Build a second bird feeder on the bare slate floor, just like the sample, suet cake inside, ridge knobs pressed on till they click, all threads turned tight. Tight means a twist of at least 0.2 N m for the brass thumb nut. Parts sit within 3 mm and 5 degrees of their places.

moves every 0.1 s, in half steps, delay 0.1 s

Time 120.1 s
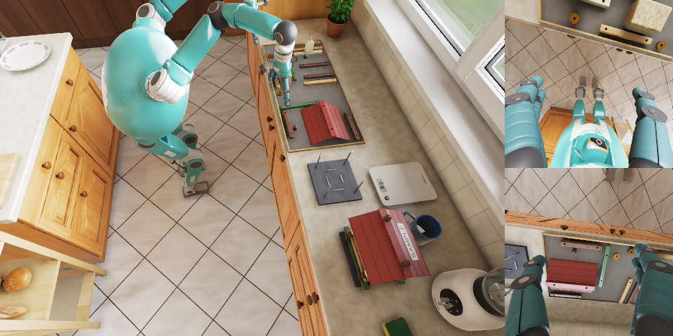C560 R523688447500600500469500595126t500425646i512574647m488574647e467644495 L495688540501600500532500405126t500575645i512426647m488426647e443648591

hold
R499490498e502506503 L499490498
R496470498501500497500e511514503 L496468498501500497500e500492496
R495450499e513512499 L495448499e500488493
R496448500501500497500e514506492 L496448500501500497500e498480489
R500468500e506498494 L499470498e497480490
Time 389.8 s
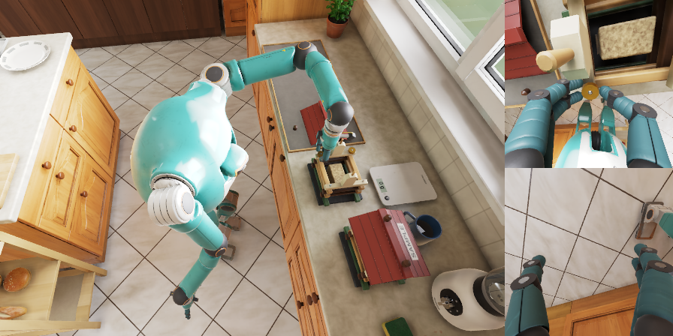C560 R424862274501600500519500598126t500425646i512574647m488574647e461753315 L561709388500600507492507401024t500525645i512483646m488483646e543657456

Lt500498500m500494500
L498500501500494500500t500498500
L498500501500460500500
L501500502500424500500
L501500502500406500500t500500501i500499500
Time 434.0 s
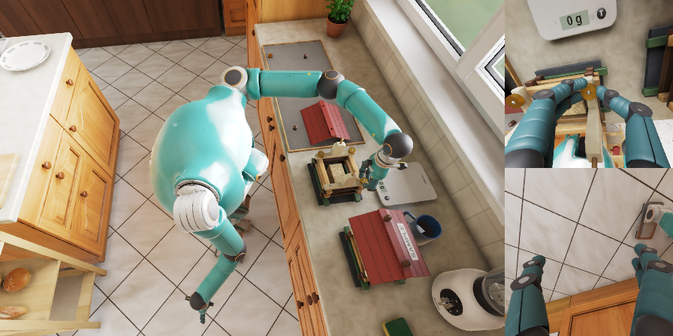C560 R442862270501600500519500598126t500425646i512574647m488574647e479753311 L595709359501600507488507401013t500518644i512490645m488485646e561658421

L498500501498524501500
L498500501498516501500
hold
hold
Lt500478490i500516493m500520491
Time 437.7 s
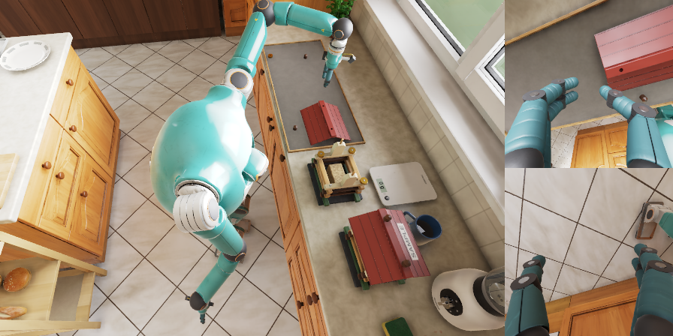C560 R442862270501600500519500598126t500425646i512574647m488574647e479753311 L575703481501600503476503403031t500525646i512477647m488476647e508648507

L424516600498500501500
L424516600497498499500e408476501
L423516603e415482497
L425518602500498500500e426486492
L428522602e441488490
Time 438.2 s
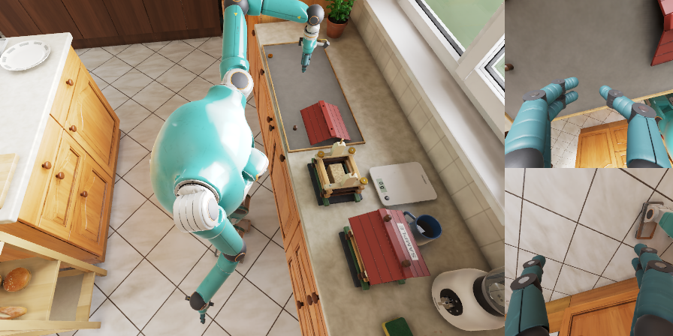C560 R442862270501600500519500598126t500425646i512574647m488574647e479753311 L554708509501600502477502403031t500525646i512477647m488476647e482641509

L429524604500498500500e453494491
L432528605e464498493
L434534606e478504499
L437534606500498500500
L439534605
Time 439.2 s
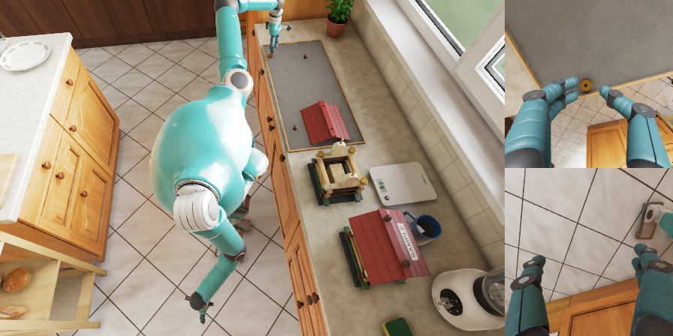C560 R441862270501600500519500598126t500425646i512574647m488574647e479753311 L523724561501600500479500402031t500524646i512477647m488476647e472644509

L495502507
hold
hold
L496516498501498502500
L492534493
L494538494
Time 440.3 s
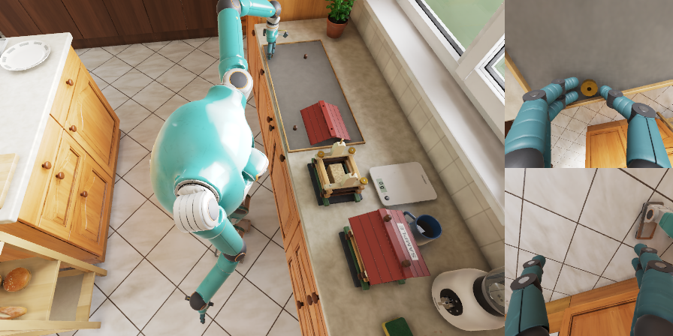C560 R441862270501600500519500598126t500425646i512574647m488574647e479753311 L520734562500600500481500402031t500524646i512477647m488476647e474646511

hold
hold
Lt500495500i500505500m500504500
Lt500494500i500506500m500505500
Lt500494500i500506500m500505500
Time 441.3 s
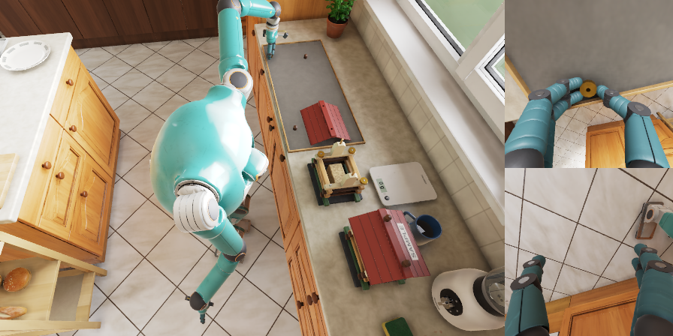C560 R442862270501600500519500598126t500425646i512574647m488574647e479753311 L520734562500600501481500402019t500520646i512482647m488484647e474646511

Lt500488496i500509497m500505498
Lt500488496i500510497m500507497
L500496500
L500478500
L502456499
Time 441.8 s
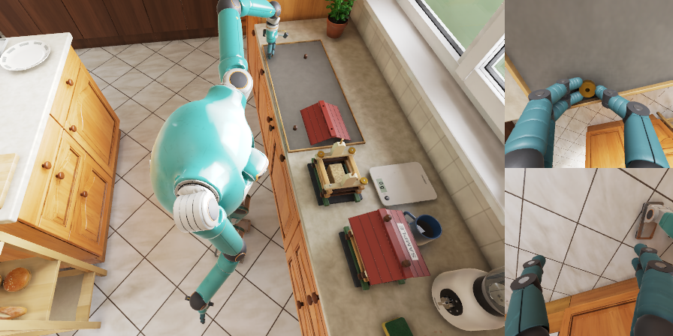C560 R442862270501600500519500598126t500425646i512574647m488574647e479753311 L520734562500600500481500402016t500517646i512483647m488484646e474646511

L507432489
L515414475498498501500
L528410449498492501500t500489496i500511497m500507498
L541418423500486500500t500488495i500511496m500508497e475476485
L549428406500484500500e480480486
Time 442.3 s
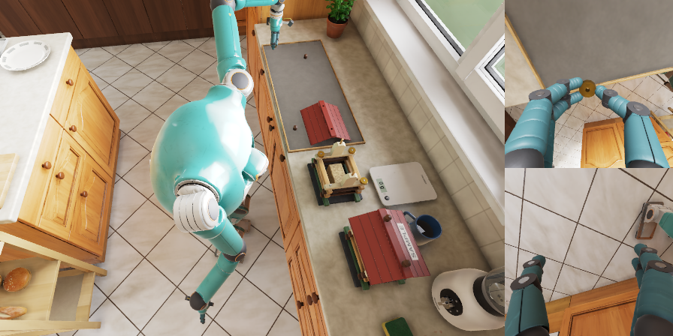C560 R442862270501600500519500598126t500425646i512574647m488574647e479753311 L525713553500600500485500401016t500517646i512483647m488484646e469641508

L555436400498482501500e494480490
L556440398498482501500e505482493
L561446397498482501500e514488496
L565454397498480501500e530494503
L570460399497480499500
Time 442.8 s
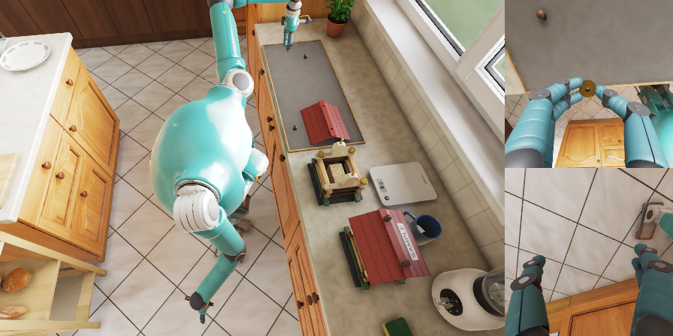C560 R441862270500600500519500598126t500425646i512574647m488574647e479753311 L540696526499600501502501400016t500517646i512483647m488484646e468635505

L576468400497482499500
L580476400498482501500
L583478400500482500500
L583480400500482500500
L583480400498482501500
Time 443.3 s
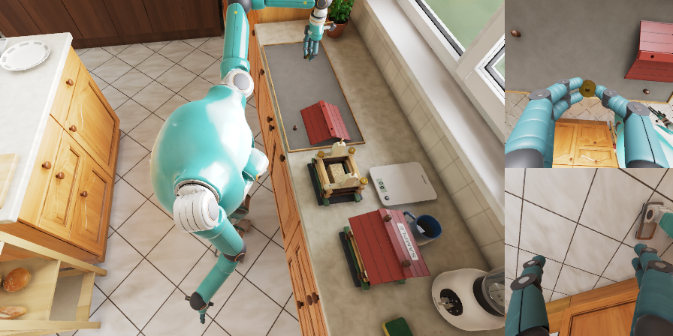C560 R442862270500600500519500598126t500425646i512574647m488574647e479753311 L560688498499600501519501402016t500517646i512483647m488484646e485638507

L580480400497480499500
L573480395499480498500
L563482389500482500500e613542471
L546486380500482500500
L528488373500482500500e589514455
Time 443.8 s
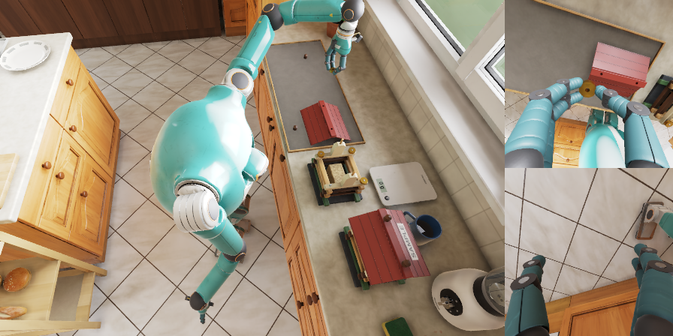C560 R441862270500600500519500598126t500425646i512574647m488574647e479753311 L579683469499600500535500406016t500517646i512483647m488484646e516651505

L510492371500482500500e572498453
L503494371500482500500e562478448
L500496370500480500500e559474442
L500496370500480500500e559474435
L500496370498482501500e557472427
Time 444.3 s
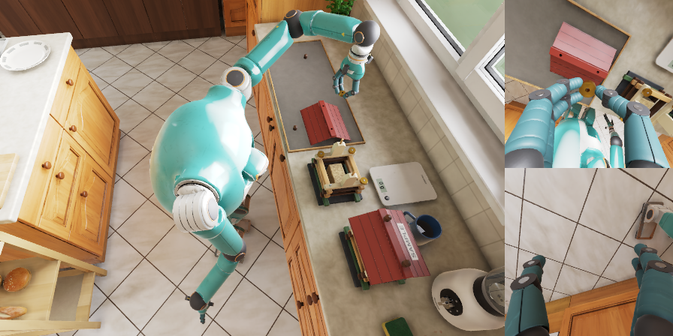C560 R441862270500600500519500598126t500425646i512574647m488574647e479753311 L581681434499600501551501414016t500517645i512483647m488484646e536649490

L500494370498482501500e558478417
L500494370499482498500e555484412
L496502370500482500500e552492407
L487502371500482500500e542490406
L476508372500480500500
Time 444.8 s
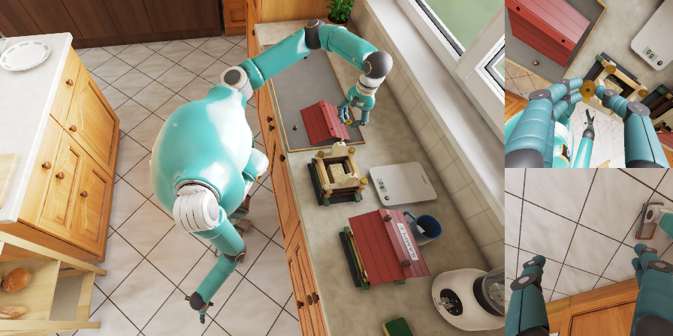C560 R441862270500600500519500598126t500425646i512574647m488574647e479753311 L580680398499600500565501424016t500517645i512483647m488484646e551644467

L465518377500480500500
L460522380497482499500
L456526382497482499500
L454532386500482500500
L460546403500486500500
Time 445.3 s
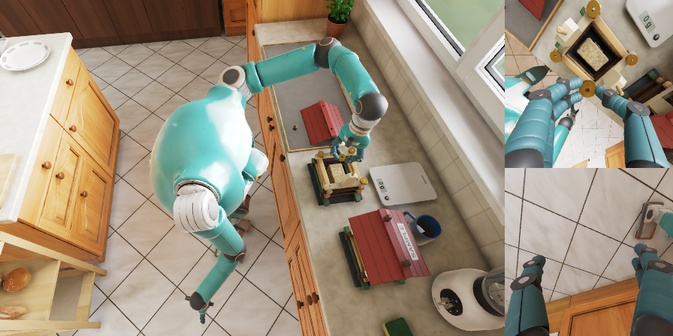C560 R442862270501600500519500598126t500425646i512574647m488574647e479753311 L569686365499600500577501437016t500517645i512483647m488484646e558642440

L471560427499490498500
L484564461497494499500
L495554487498498501500
L500530500
hold
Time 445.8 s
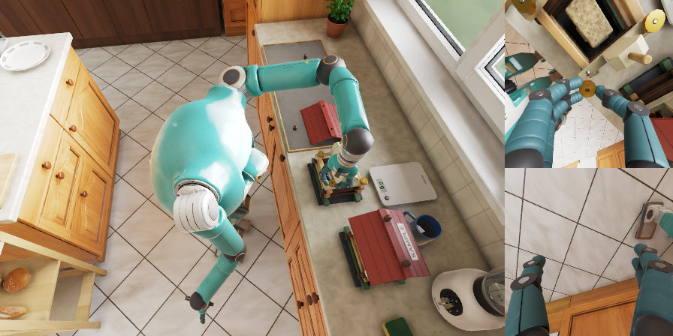C560 R442862270500600500519500598126t500425646i512574647m488574647e479753311 L564701352499600500581501442016t500517645i512483647m488484646e560648426

L500500500
hold
L501502502
L503508505
L506514510
L506514510501500497500
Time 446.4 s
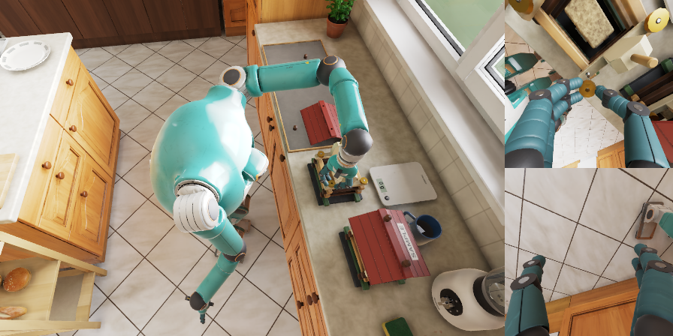C560 R442862270501600500519500598126t500425646i512574647m488574647e479753311 L564702352499600500581501442016t500517645i512483647m488484646e560649427

L505512509
L503510505
L501508502
L500508500t500489496i500512495
L500508500
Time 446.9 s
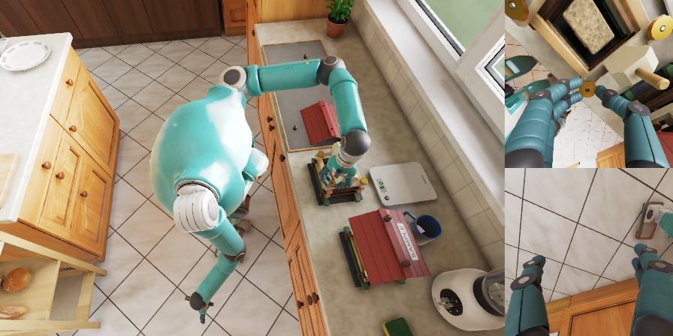C560 R442862270501600500519500598126t500425646i512574647m488574647e479753311 L565705354500600500581500442016t500517645i512483647m488484646e561651429

L500510500
L500510500
L500506500
hold
hold
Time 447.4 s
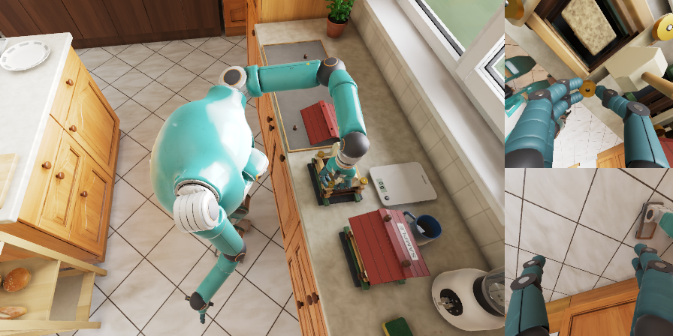C560 R442862270501600500519500598126t500425646i512574647m488574647e479753311 L565707354500600500581500442016t500517646i512483647m488484646e561652429

hold
L499500498
L499502498500506500500
L499504498500536500500
L499506498498570501500
L499504498498586501500
L502504499500588500500
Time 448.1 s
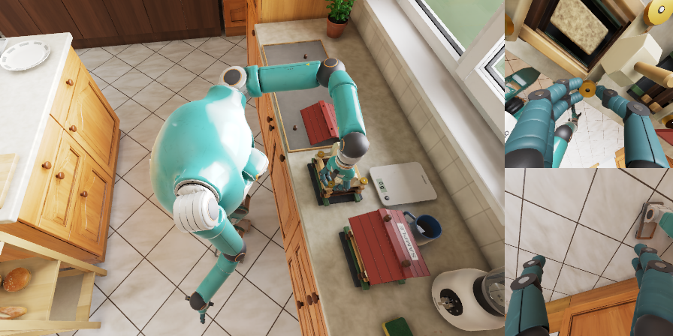C560 R442862270501600500519500598126t500425646i512574647m488574647e479753311 L565707354500600500563500423016t500517646i512483647m488485646e561653429

L502504499500582500500
L502504499499552498500
L502504499499520498500
hold
hold
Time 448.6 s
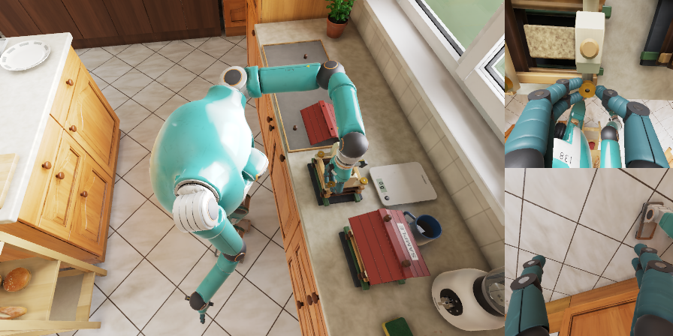C560 R441862270501600500519500598126t500425646i512574647m488574647e479753311 L565707354500600500513500401016t500517646i512483647m488484646e562655429

L502500499
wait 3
L500500500
hold
hold
Li500511497
hold
Lt500495499i500505499m500504499
Lt500501500i500500499m500499500
Lt500502500i500499500m500498500
Lt500503500i500497500m500497500
Lt500503500i500496500m500496500
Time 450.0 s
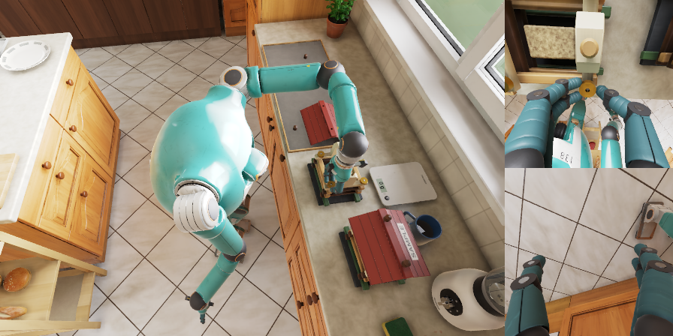C560 R442862270501600500519500598126t500425646i512574647m488574647e479753311 L565707354500600500513500401020t500519646i512481647m488482646e562655429

hold
Lt500502500i500498500m500499500
Lm500499500
L512500509
L528500523501502502500
L519500521
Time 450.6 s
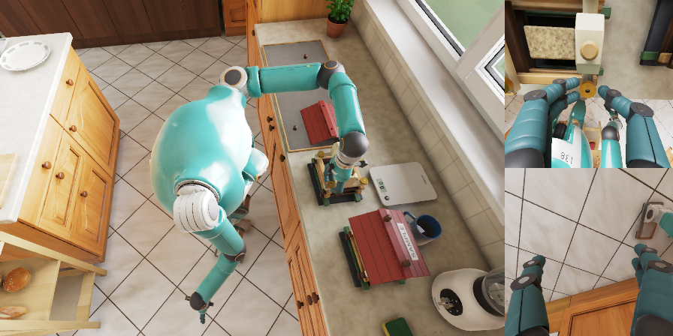C560 R442862270501600500519500598126t500425646i512574647m488574647e479753311 L566707355500600500513500401026t500522646i512478647m488479646e562655430

L489500504t500500499
L464498498
L451500503
L459500489t500495498
L479500459t500493498
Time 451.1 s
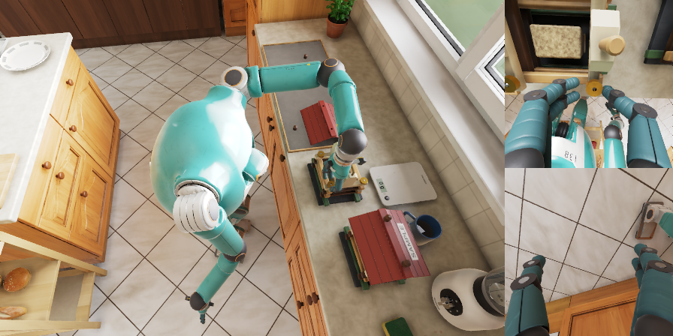C560 R442862270501600500519500598126t500425646i512574647m488574647e479753311 L563707357500600500512500401032t500528646i512478647m488479646e562655432

L502500455t500497499
L521502481t500500501
L532500500t500501501i500505499
L537502504i500510498
L536502502i500512497
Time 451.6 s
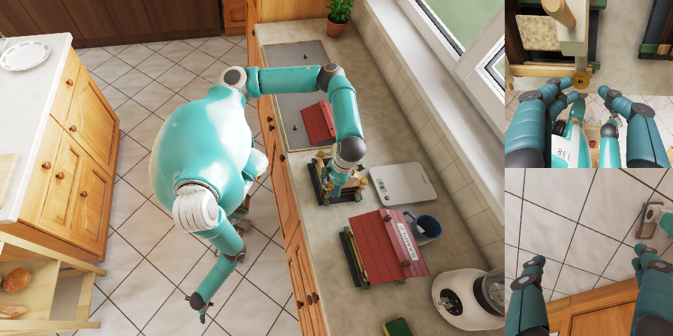C560 R441862270501600500519500598126t500425646i512574647m488574647e479753311 L563707352499600501512501401031t500522645i512470648m488479646e561655426

L536502502i500513497
L530502515i500510497m500506499
L514502536i500502500m500510499
L491500533i500497501m500510498
L472498512i500496502m500503500
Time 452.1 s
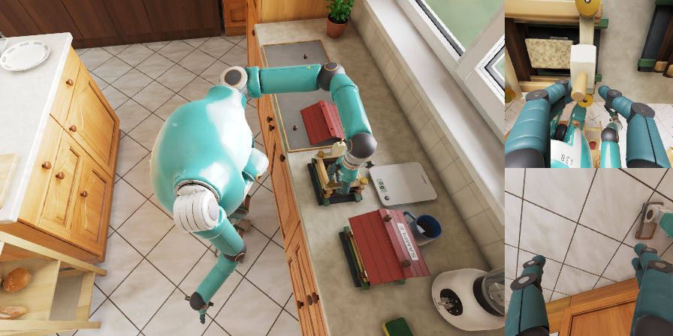C560 R442862270500600500519500598126t500425646i512574647m488574647e479753311 L570707356499600500512501401025t500523646i512483645m488477647e562656429

L460500498i500497501m500499500
L453500502
L460500491t500495499i500499500
L480500461
L503502457
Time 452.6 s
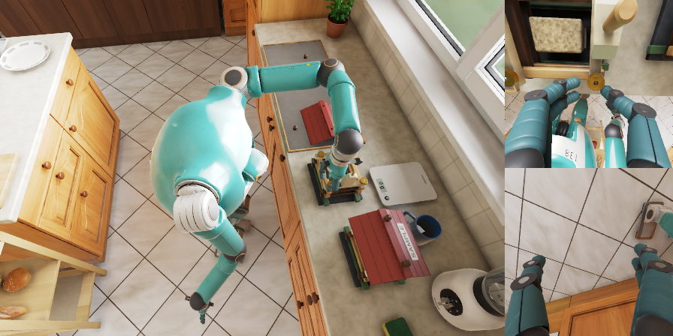C560 R442862270501600500519500598126t500425646i512574647m488574647e479753311 L561707356500600500512500401028t500524646i512479647m488479647e562655431

L519502482t500499500
L532500500t500501500
L539502503t500501500i500510498
L538502501i500512498
L535500500i500512497
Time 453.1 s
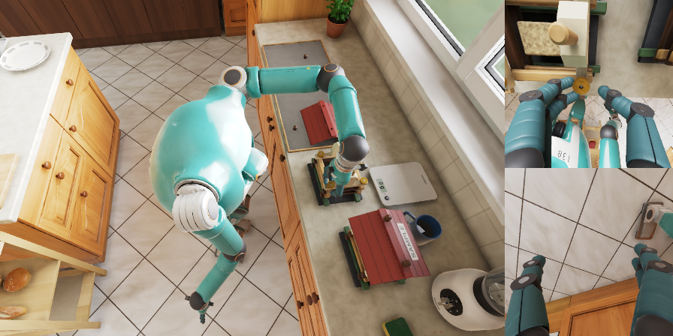C560 R441862270501600500519500598126t500425646i512574647m488574647e479753311 L565707352499600501512501401031t500523646i512472648m488477647e561656426

L528502516i500509498m500507499
L512502537i500501500m500511498
L491500533i500497501m500510498
L472498512i500496501m500503500
L460500498m500499500
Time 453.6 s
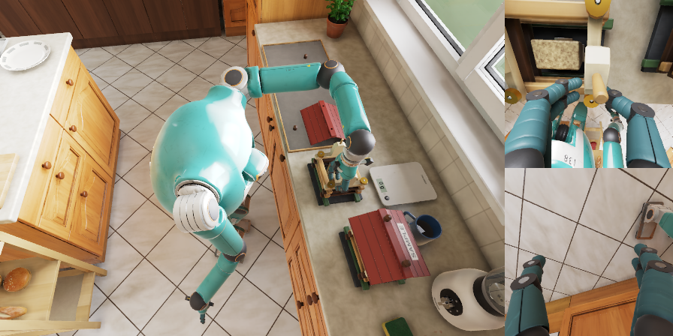C560 R442862270501600500519500598126t500425646i512574647m488574647e479753311 L569708357500600500512500401025t500523646i512482646m488480646e562656431

L453500502
L462500490t500495499i500499500m500498500
L480500461t500494499
L503502457t500497499
L519502482t500499500
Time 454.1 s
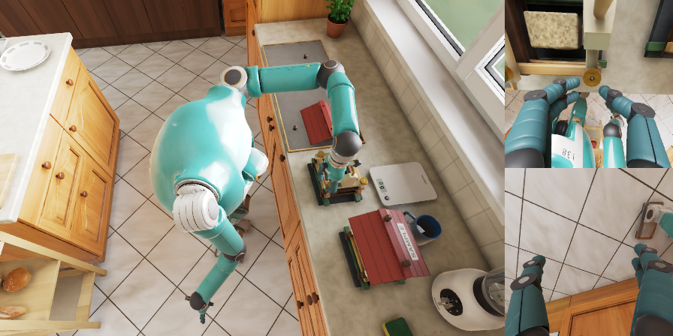C560 R441862270501600500519500598126t500425646i512574647m488574647e479753311 L560707354500600500512500401026t500523646i512479647m488479646e562655428

L532500500t500501500
L539502503i500510498
L538502501i500512498
L536500502i500512498
L528502516i500509498m500507499
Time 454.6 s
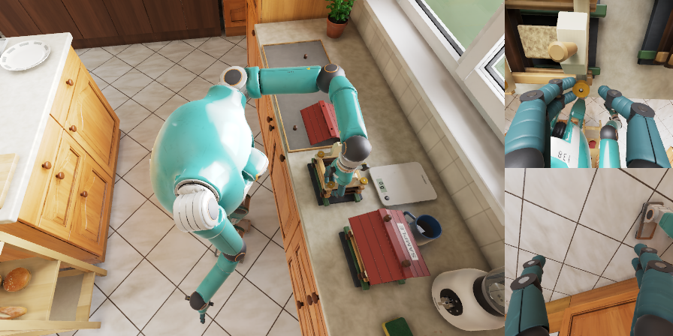C560 R441862270501600500519500598126t500425646i512574647m488574647e479753311 L566708352499600501512501401031t500523645i512475647m488472647e561656426

L514502536i500501499m500511498
L491500533i500497500m500510498
L472500512i500496501m500503500
L460500498m500499500
L453500502
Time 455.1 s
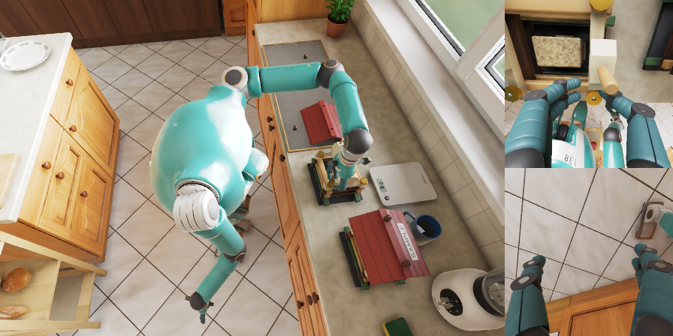C560 R442862270501600500519500598126t500425646i512574647m488574647e479753311 L568708357500600500512500401027t500525646i512480646m488481646e562656432

L462500490t500495499m500498500
L480500461t500494499
L503502457t500497499
L519502482t500499500
L532500500t500501500
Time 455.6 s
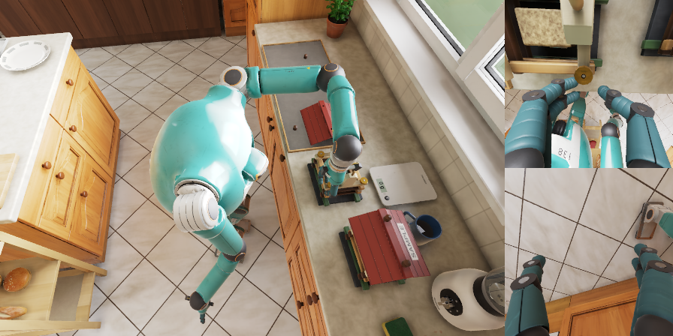C560 R441862270501600500519500598126t500425646i512574647m488574647e479753311 L560708351500600501512501401028t500522645i512474647m488479646e561656426

L539502503i500510498
L538502501i500512498
L536502502i500512497
L518502508i500510498m500507499e500494512
L488502516i500501500m500511499
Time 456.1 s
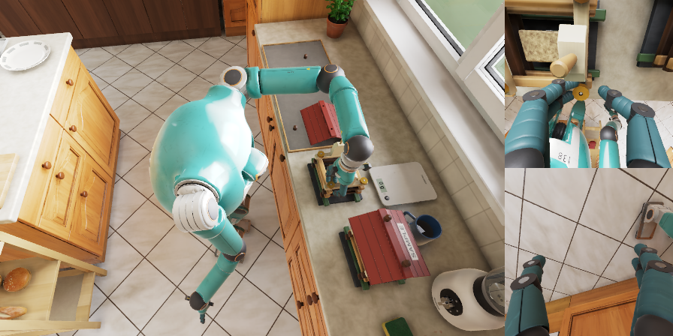C560 R441862270501600500519500598126t500425646i512574647m488574647e479753311 L568708352499600501512501401030t500522645i512480646m488470648e562657426

L474500515i500497501m500511498
Li500496501m500509498
Lm500501500
Lm500498500
L501500502i500499500m500497501
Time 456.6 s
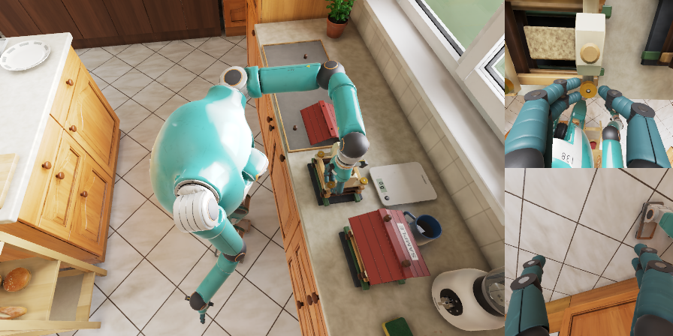C560 R442862270501600500519500598126t500425646i512574647m488574647e479753311 L565708355500600500512500401024t500522645i512480646m488482646e562655429

L511500510
L525498523
L516500519m500499500
L488500503
L463500496
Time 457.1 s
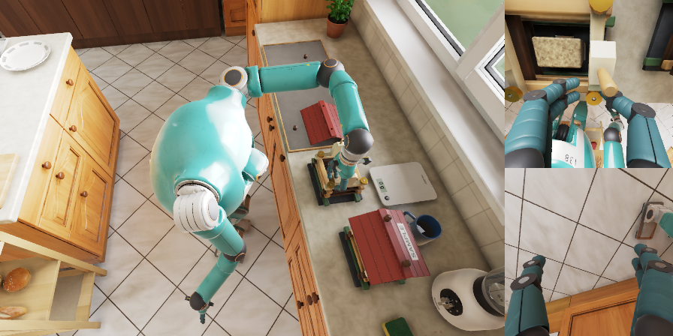C560 R442862270501600500519500598126t500425646i512574647m488574647e479753311 L568708358500600500512500401028t500524646i512479646m488479647e562656432

L451500503t500497500
L460500491t500494499
L480500461t500493499
L502502455t500496499
L518502480t500500499
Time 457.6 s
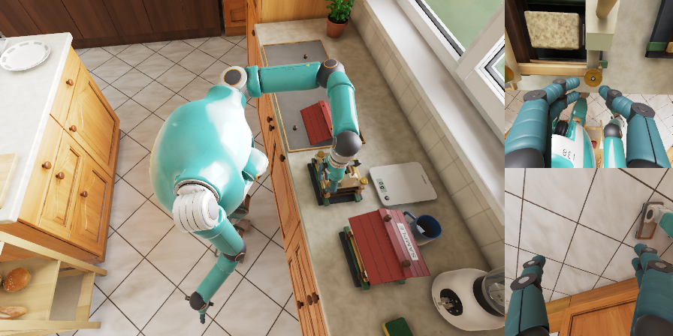C560 R441862270501600500519500598126t500425646i512574647m488574647e479753311 L560708354500600500512500401026t500522646i512479646m488479647e561655428

L531500501t500501500
L537502504i500509499
L538502501i500511498
L533500501i500511498
L528500516i500509498m500506499
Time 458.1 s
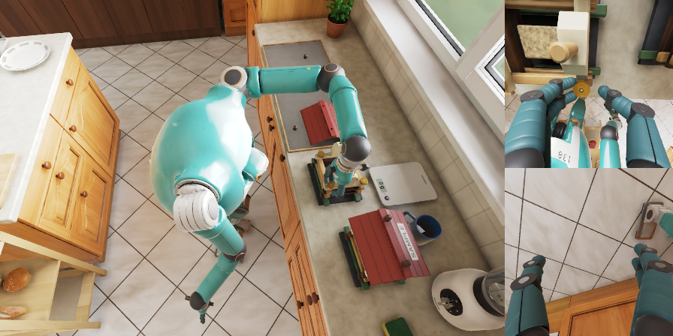C560 R441862270501600500519500598126t500425646i512574647m488574647e479753311 L566708352499600501512501401031t500522645i512475647m488473648e561656426

L515502538i500501500m500510498
L492500535i500497501m500509498
L471500510m500502500
L460500498
L450500501
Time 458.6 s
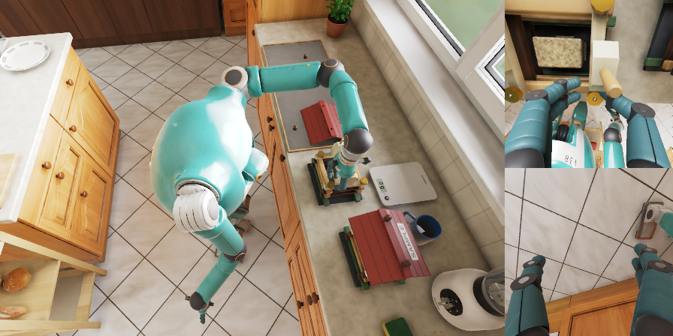C560 R442862270501600500519500598126t500425646i512574647m488574647e479753311 L568708358500600500512500401027t500525646i512480647m488480646e562656432

L460500491t500495499m500499500
L480500461t500493499
L503502457t500497499
L518502480t500499500
L531500501t500501500i500504499
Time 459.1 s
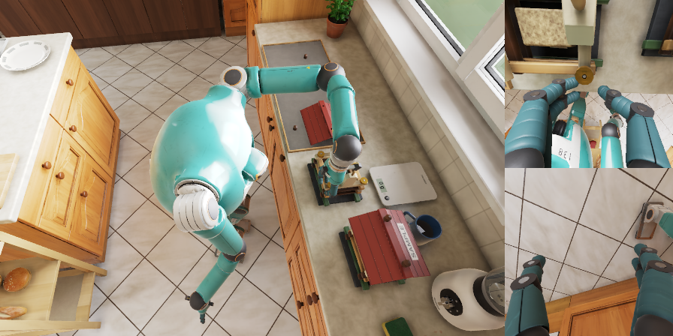C560 R441862270501600500519500598126t500425646i512574647m488574647e479753311 L560708352499600501512501401027t500522645i512475648m488479647e561656426

L540502505i500509498
L539502503i500511497
L533500501i500511497
L528500516i500508498
L514502536i500501500m500509498
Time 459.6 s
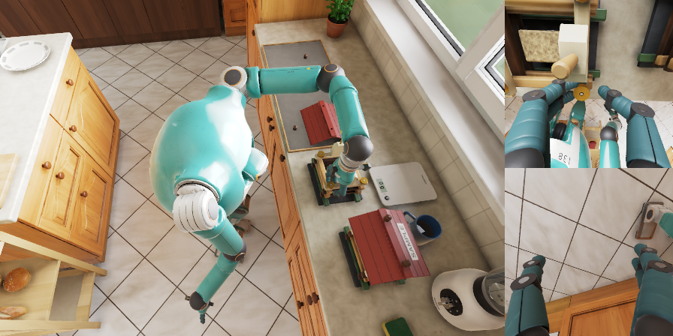C560 R441862270501600500519500598126t500425646i512574647m488574647e479753311 L568708353499600501512501401030t500522645i512480646m488471648e562656426

L492500535i500497501m500509498
L472500512m500503499
L460498498m500499500
L450500501
L460500491t500494499
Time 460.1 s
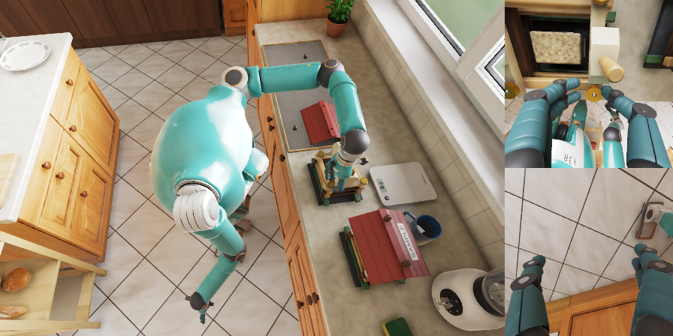C560 R442862270501600500519500598126t500425646i512574647m488574647e479753311 L565708357500600500512500401030t500527646i512479646m488480646e562656432

L480500461
L503502457
L521502481t500500499
L532500500t500501500
L537502504i500509499
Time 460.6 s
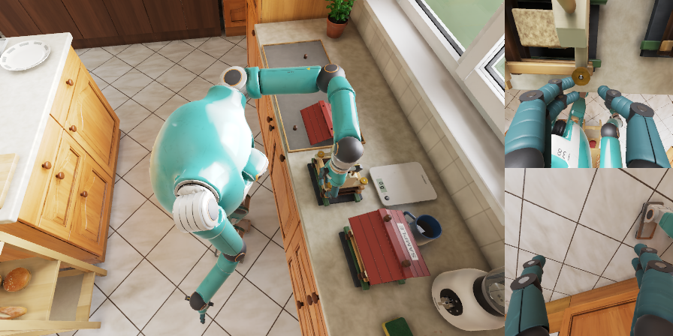C560 R441862270501600500519500598126t500425646i512574647m488574647e479753311 L561708351499600501512501401030t500522645i512471648m488479646e561656426

L538502501i500511498
L534500503i500511498
L528500516i500509498m500506499
L514502536i500501500m500510499
L492500535i500497501m500509499
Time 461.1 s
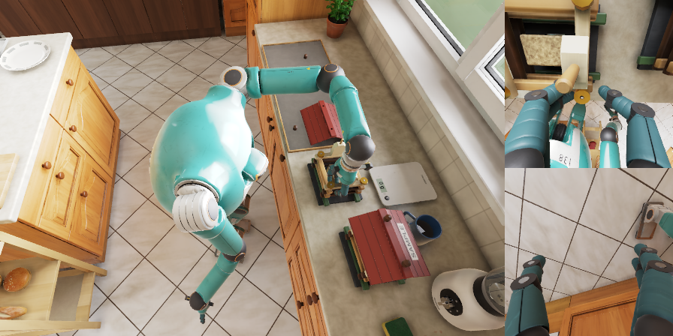C560 R441862270501600500519500598126t500425646i512574647m488574647e479753311 L569708354499600501512501401028t500523646i512482646m488473647e562657427

L472500512m500503500
L460500498m500499500
L450500501t500497499
L460500491t500494499e498490489
L480500461
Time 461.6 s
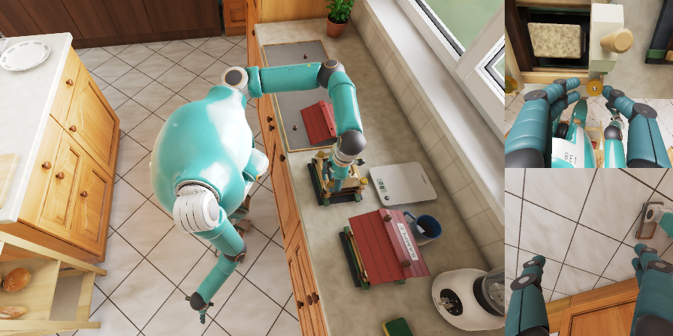C560 R442862270501600500519500598126t500425646i512574647m488574647e479753311 L562708357500600500512500401031t500527646i512479647m488479647e562656432

L503500457
L521500481t500500499
L532500500t500501500i500504499
L540502505i500509498
L539502503i500511497
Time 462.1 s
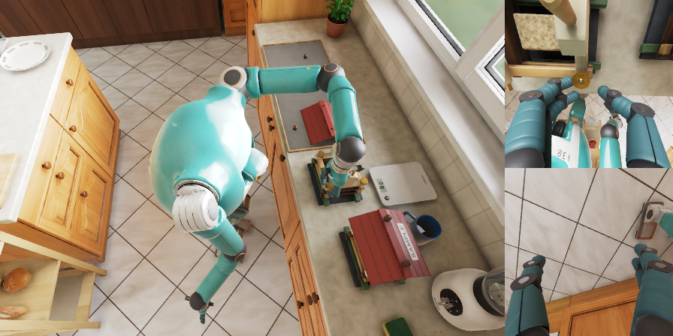C560 R441862270501600500519500598126t500425646i512574647m488574647e479753311 L563708352499600501512501401030t500522645i512470648m488479647e561655426

L534502503i500511497
L519502509i500510497m500505499
L491502517i500502500m500510498
L477500516i500498501m500510498
Li500496502m500507499
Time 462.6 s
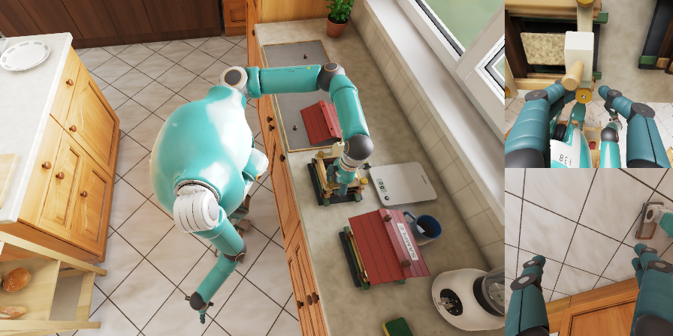C560 R442862270500600500519500598126t500425646i512574647m488574647e479753311 L567709354500600500512500401027t500523646i512483645m488475647e562656428

Li500497501m500501500
Lm500498500
hold
L501500502505476501500
L503502501512440505500
